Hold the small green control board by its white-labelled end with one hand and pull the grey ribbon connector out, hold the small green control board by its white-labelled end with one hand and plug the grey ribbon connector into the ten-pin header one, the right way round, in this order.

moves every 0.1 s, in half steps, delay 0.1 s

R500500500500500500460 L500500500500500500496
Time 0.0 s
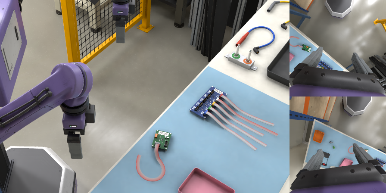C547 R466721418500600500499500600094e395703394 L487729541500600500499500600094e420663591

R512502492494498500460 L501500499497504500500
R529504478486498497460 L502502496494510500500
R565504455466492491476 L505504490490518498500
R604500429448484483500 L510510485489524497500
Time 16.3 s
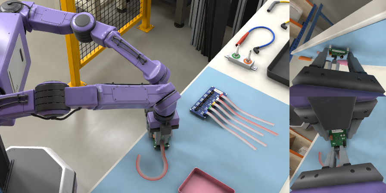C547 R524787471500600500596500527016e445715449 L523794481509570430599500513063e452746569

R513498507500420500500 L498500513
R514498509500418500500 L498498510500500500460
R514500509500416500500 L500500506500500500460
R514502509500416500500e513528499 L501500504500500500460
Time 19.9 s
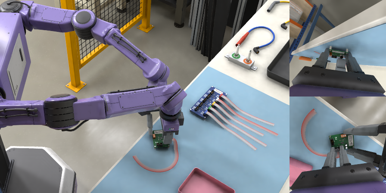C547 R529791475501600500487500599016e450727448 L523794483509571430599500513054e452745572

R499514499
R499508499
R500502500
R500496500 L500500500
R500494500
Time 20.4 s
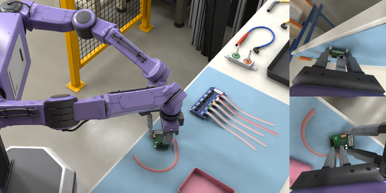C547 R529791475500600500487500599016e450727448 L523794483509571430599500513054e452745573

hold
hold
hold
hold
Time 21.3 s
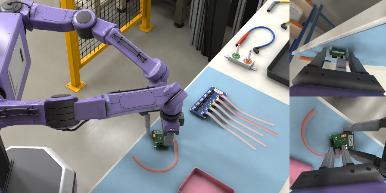C547 R529791475500600500487500599025e450727448 L523794483509571430599500513070e452745572

R500498500 L500496500
R500486500 L500486500
R500466500500500500515 L500468503500500500514
R500434497 L498438507
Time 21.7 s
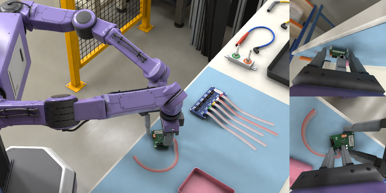C547 R529790474500600500487500599025e450726448 L523793483509571430599500513072e452744572

R499406493 L497410514
R500388486 L495392524
R501386480 L495392530
R501408477 L496412528
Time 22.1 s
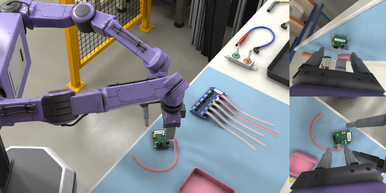C547 R529775473500600500487500599040e448721451 L523778485509571430599500513084e452735576

R501436480 L498440521
R500468486 L497468511e498490513
R502486493 L498486504
hold
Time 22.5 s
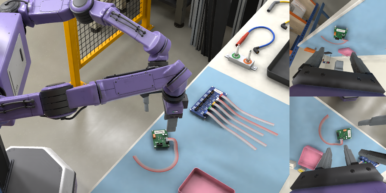C547 R529764470500600500487500599040e448720452 L522768489509571430599500513084e451732579

hold
R500500500
hold
hold
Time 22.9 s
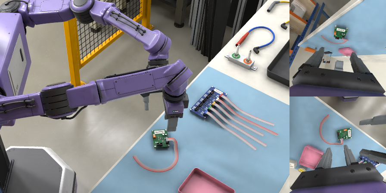C547 R530764470500600500487500599040e448720453 L522767489509571430599500513084e451732579

hold
hold
hold
hold
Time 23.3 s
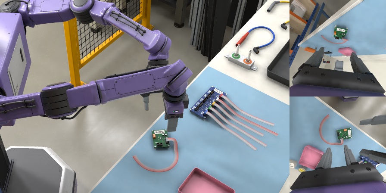C547 R530764470500600500487500599040e448720453 L522767489509571430599500513084e451732579

hold
hold
hold
hold
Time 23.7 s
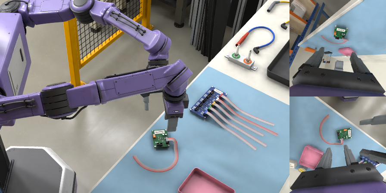C547 R530764470500600500487500599040e448720453 L522767489509571430599500513084e451732579

done
